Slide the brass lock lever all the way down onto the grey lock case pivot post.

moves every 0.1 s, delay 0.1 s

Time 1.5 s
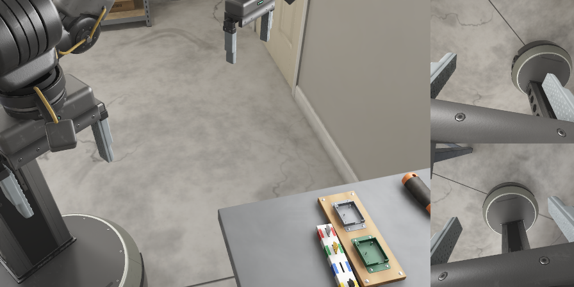C544 R450600336500600500434500425110e377533353 L515621450500600500434500425110e471544497

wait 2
L501499499499501499500
L504499499497503498500
L507498498496504497500
L510498497494506497500
L512497496492508495500
L515496495491510493500
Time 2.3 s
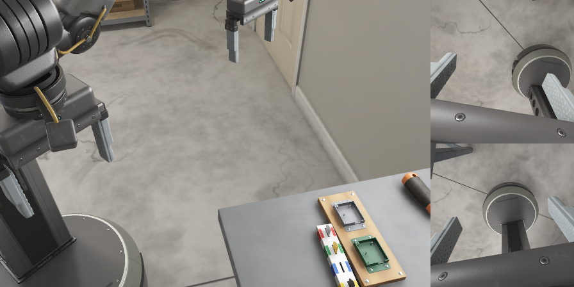C544 R451600336500600500434500425110e377533353 L517621450503600495430498428110e471545500

L518494495489510491500
L521492495488511490500
L524491495487512488500
L527490496486513486500e503525530
L530489497485512483500e503531534
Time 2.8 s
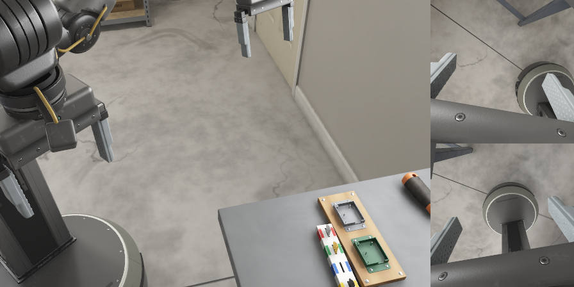C544 R451600336500600500434500425110e377533352 L526618447515596475418498443110e471552510

L533489501485511481500
L536492505486509480500
L538496509487507479500e501541532
L538503512488504479500e501545531
L538511513490502480500e502549528
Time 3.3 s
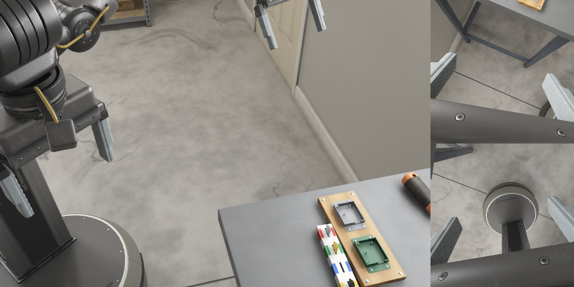C544 R451600336500600500434500425110e377534352 L543614448536578449411513457110e473569526

L536520512491500481500e505552523
L533527507493499483500e506554518
L530532500494498484500e509552510
L528535491496498485500e512552503
L525536481497499485500e516553496
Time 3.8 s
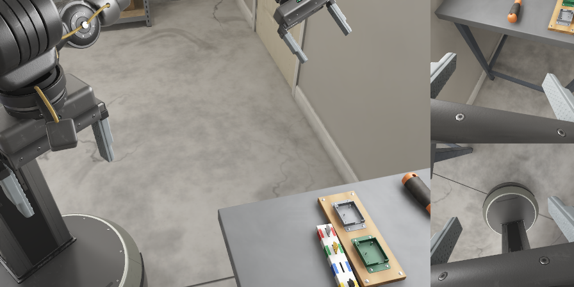C544 R451601336500600500434500425110e377533352 L560623453556556439417533455110e475593536

L521535469498499485500
Re501500500 L517532458499499485500e522550481
L513528448500500485500e524544474
L508521437501501485500e527537465
L501516429503502485500e528531459
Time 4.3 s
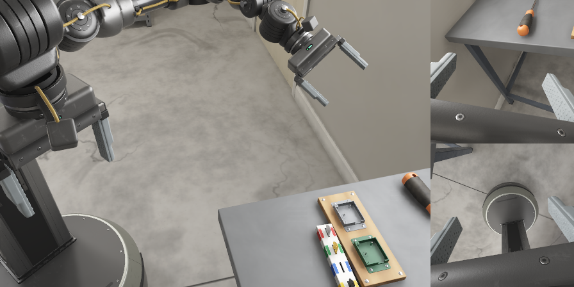C544 R451600336500600500434500425110e377534352 L571639437568538438428552453110e485618529

L495508421504502484500e530525450
L488500416506502483500e530518444
L481492415508502482500e529508440
L474484414510503481500e527499437
L470477418511503480500e524488435
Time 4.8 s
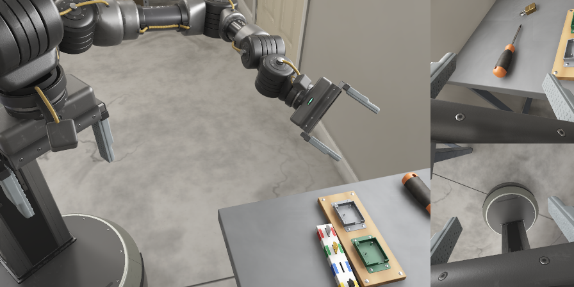C544 R451601336500600500434500425110e377534352 L568643398574524438444573461110e499629505

L466471423512502479500e520479434
L462466429513501477500e516469434
L462462439513498477500e510463436
L470456456511492477500e506456440
L488447480502482481500e499453445
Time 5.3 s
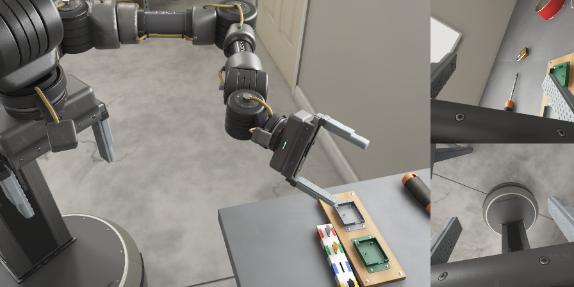C544 R451601336500600500434500425110e377534353 L551628362579508439475595480110e508618473

L512441509485471491500
L529438528464465503500
L531448527452468512500
L522462513454476515500
L512477498462483516500
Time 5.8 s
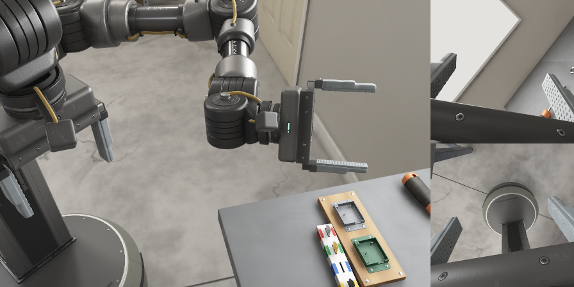C544 R451600336500600500434500425110e377534352 L556601364598490481498584445110e507604451

L505487490469488515500
L503496489473490516500
L502505491476491517500
L502515492478491519500
L501522492480491520500e487517471
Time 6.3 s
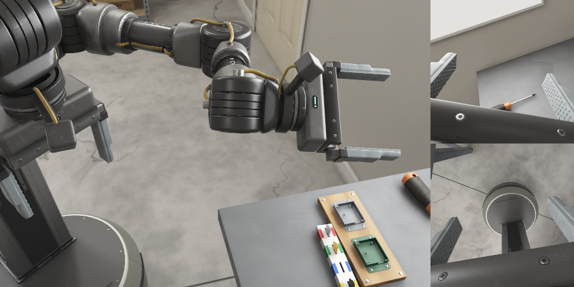C544 R450600336500600500434500425110e377534352 L559595361599514503497543410110e501611431

L500528492483492520500
L498533493485492521500
L495537493487492521500
L492540493488492521500
L490541492490493520500
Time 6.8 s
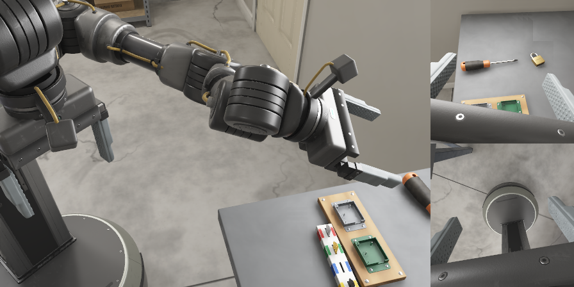C544 R451600336500600500434500425110e377534353 L559609357587549508501515401110e494619417

L489540492492494520500
L487539493493494518500
L486538493494495517500
L486535494495495516500
L486531494497496515500
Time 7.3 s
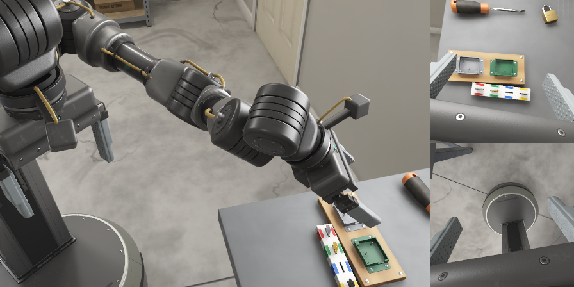C544 R451601336500600500434500425110e377534353 L553629353565575508509502400110e488624409

L486528495498497513500e491508493
L487523495498497510500
L489519497498498508500
L491515497499498507500
L494509498499499505500
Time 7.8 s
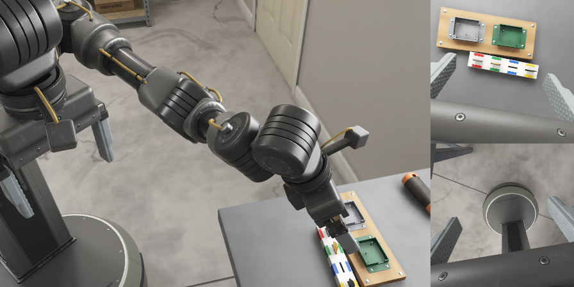C544 R451601336500600500434500425110e377533352 L547642351548587507515500401110e484628405

L497504498
L499501500
hold
hold
hold
L501505501500500500460
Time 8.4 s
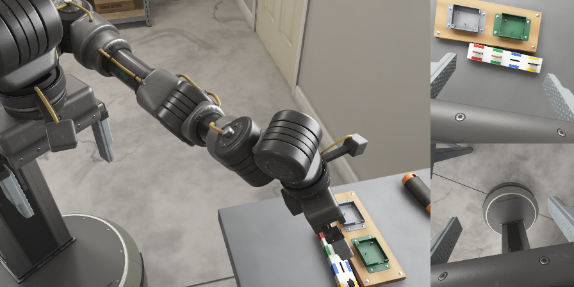C544 R451601336500600500434500425110e377533352 L545644350544590507516500401110e483628404

L503511501500500500460
L503517502500500500460
L501518502500500500460
L499518502500500500460
L498517502500499500460
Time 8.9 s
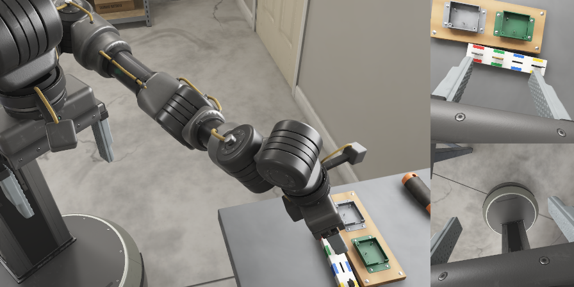C544 R451601336500600500434500425110e377533352 L546650351544590507516500401068e483632405

L498518502500499500474
L499517502
L501517502
L503515502
L505514502
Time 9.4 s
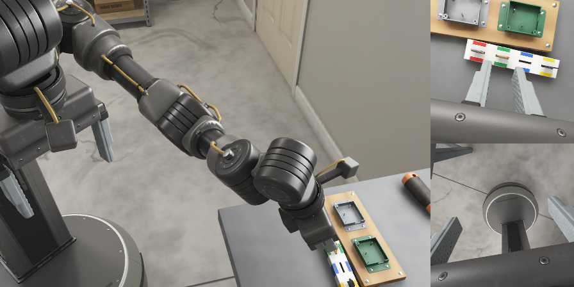C544 R451601336500600500434500425110e377533352 L546658352544590507517500401027e483638407

L506513501
L505511501
L504509500
L503506500
L502504500
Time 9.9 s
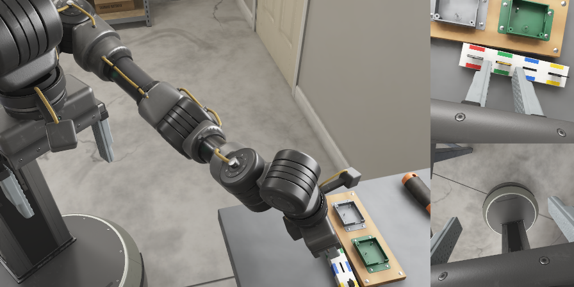C544 R451601336500600500434500425110e377533352 L548665352544590507517500401027e482640407

hold
hold
hold
L500500500500500500495
hold
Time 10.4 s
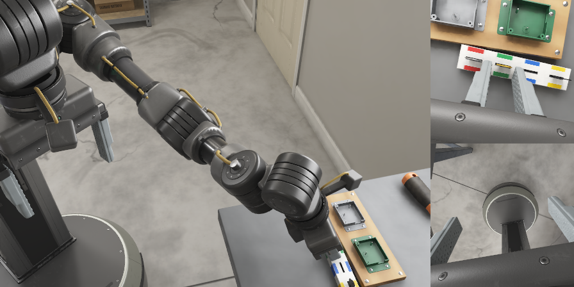C544 R451600336500600500434500425110e377533352 L549666352544590507517500401027e482640407

L500500500500500500495
L499499500500500500495
L499499500500500500495
L500500500500500500495
L500500500
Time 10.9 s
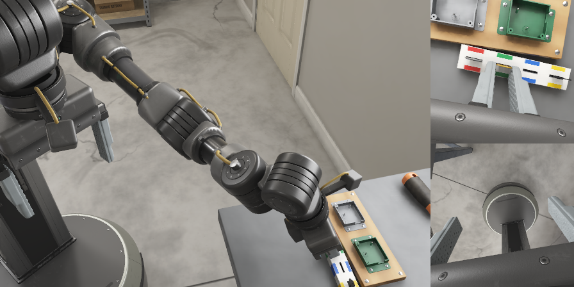C544 R451601336500600500434500425110e377533352 L549666352544590507517500401018e482640407

L500500500500500500495
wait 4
L500493500
L500486500499500500500
L501480502496499502500
L501481504491497504500
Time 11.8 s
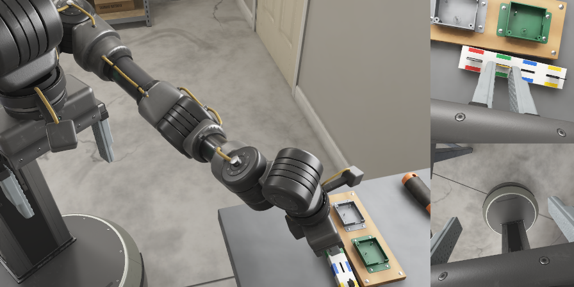C544 R451601336500600500434500425110e377533352 L549663352544590507517499401017e482639407

L503485505484494507500
L503491506478491509500
L504494508475490511500
L505496509475489511500
L506497509475488512500
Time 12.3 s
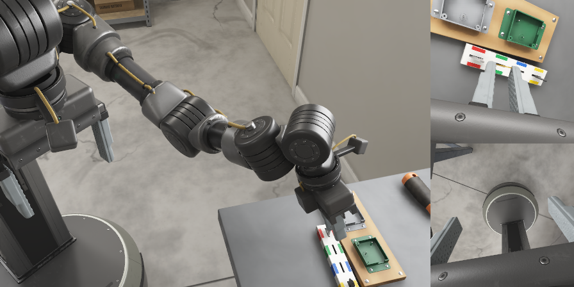C544 R451601336500600500434500425110e377533352 L550657355531593481531471409017e484641410

L506498509476488512500
L506498511476488513500
L506499512477487514500
L507500513477487514500
L507501512478486514500
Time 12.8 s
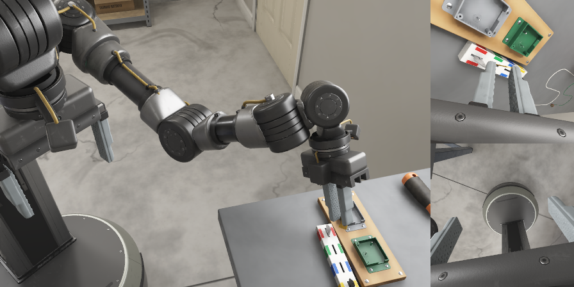C544 R451601336500600500434500425110e377533352 L554656361519584449557449436017e482646410

L507501512479486515500
L508501512479486516500
L508501512479486516500
L508503512480486516500
L507503512481486516500
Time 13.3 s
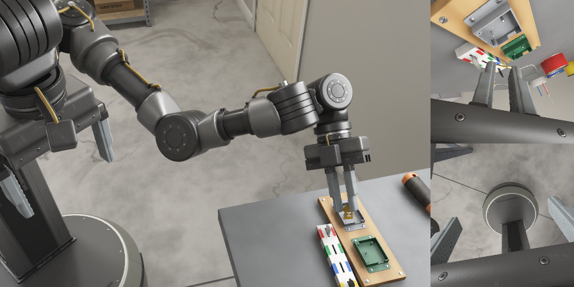C544 R451601336500600500434500425110e377533352 L557657367514564425582450472017e481646408

L507503511483486516500
L506503509484487516500
L505504507486489515500
L504503506488490513500
L504503505490491512500
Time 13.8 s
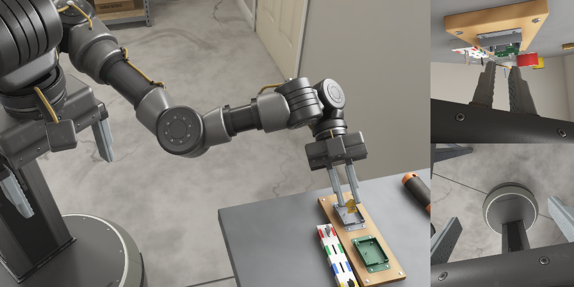C544 R451601336500600500434500425110e377533352 L561658371517545412595470503017e481643407

L503504504492492510500
L503504503493494508500
L502505502494495506500
L501505502496497505500
L500505501
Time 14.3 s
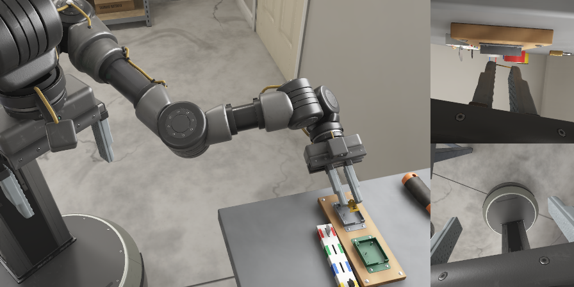C544 R451600336500600500434500425110e377533352 L562661373521536409598486517017e481641406

hold
L500500500500500500500
hold
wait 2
L500502500500500499490
L500505501
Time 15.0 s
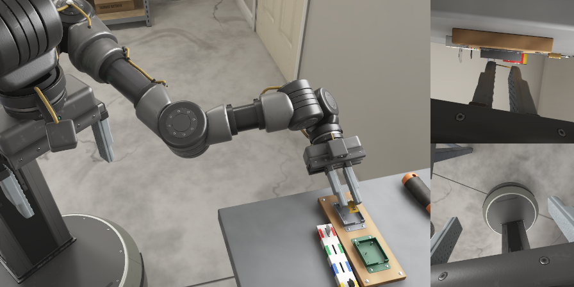C544 R451601336500600500434500425110e377533352 L562661373521536409598488518017e481641406

L500505500500500498500
L500503500
hold
hold
L499502500
hold
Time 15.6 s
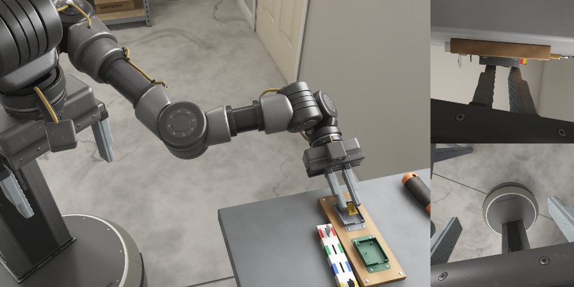C544 R451600336500600500434500425110e377533352 L562663373522536409597486518017e481641406

hold
L500502500
hold
hold
L500500500
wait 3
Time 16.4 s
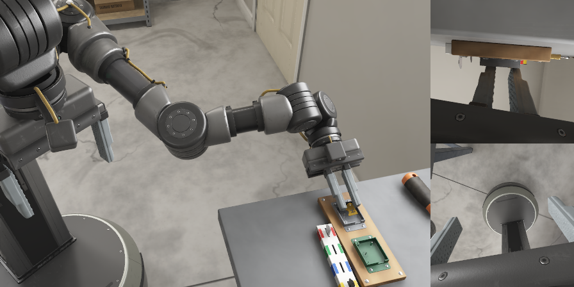C544 R450601336500600500434500425110e377533352 L562663373522536409597486518017e481641406

L500500500500500500510
L500500500500500500506
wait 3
L499499500
L499498500500501500500
L499496500504502500500
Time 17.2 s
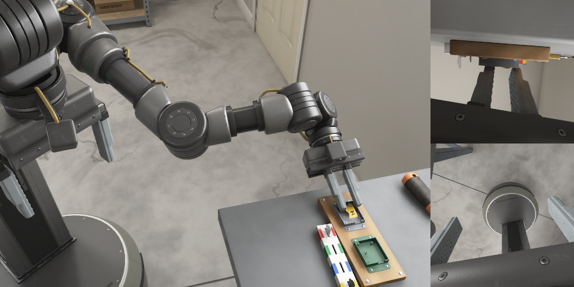C544 R451601336500600500434500425110e377533352 L562663373522535409597486518020e481641406

L499493500510503499500
L499492500517505499500
L499494500522507499483
L500498500525508500500
L500499500526508500500
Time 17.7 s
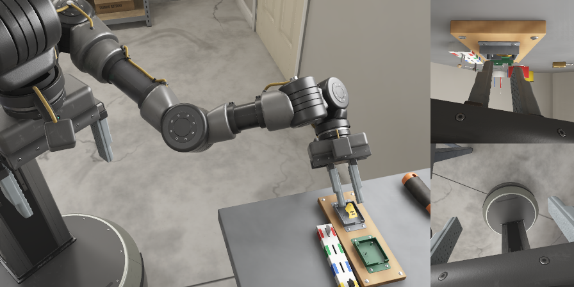C544 R450600336500600500434500425110e377533352 L562661373516557419598482506023e483643410

L500499500527508499500
L500499501527508499500
L499501501527508499500
L500502502526508500500
L500503501525507500500
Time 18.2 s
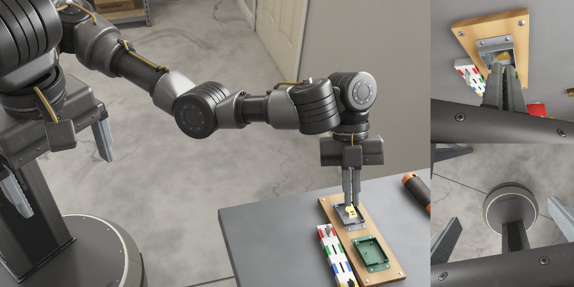C544 R450600336500600500434500425110e377533352 L562661373507587452597483484003e491635416

L500502502523507499500
L499502501519506499500
L499502501516505499500
L500502501513503500500
L500502500510503499500
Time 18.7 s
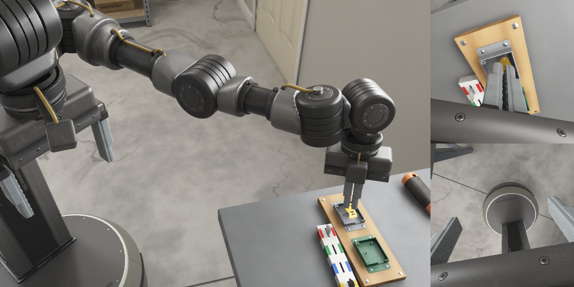C544 R451600336500600500434500425110e377533352 L562663374504599484595491470003e492619414

L500501500506502499500
hold
L501500500500500500500
hold
hold
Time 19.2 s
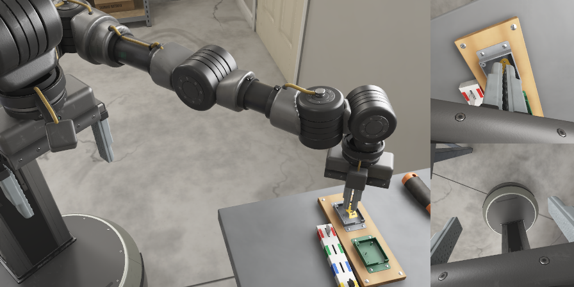C544 R451601336500600500434500425110e377533352 L562663374504600491594493467003e492614413

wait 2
L499501499
L500503499
L500504499
L500504500
L499504501
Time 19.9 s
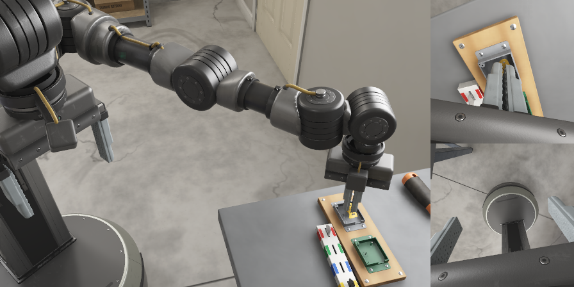C544 R451601336500600500434500425110e377533352 L562664374504599491594493467003e492614413

L499504500
L500505500
R500500500 L500505500
L500504500
L500503500
